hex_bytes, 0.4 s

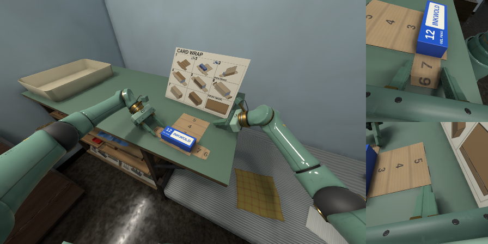R 164 429 431, -69 58 43, 52 -1 85, 0. L -123 441 399, 70 58 -42, -52 0 -85, 55. Base. Camera 456, 0 70 71, 100 0 0

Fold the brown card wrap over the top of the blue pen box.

8007F182B800800800FFF82680D7DE8B3803901894800800800
